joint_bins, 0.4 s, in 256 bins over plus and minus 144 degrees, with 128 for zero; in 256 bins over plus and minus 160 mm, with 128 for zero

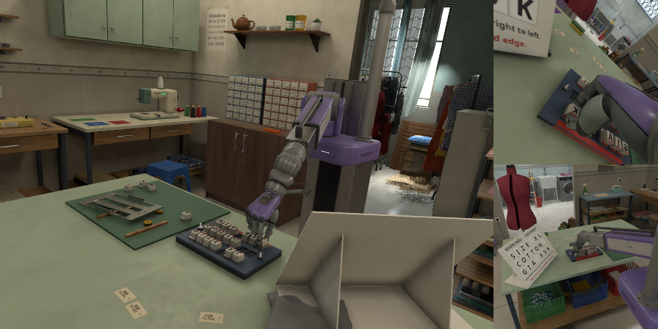R joints -25 77 112 -17 -42 29, 680 274 48, 0 0 -100, 99 10 0, 3, tips 15 31 122, 15 65 123, 7 33 76, -8 29 69, -17 31 61. Torso joints 668. Base. Camera 1357 857 518, -68 -68 -27, -72 69 8

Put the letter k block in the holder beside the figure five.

128 128 129 128 128 128 0 128 128 128 128 128 128 128 128 128 128 128 128 128 128 128 128 128 128 128
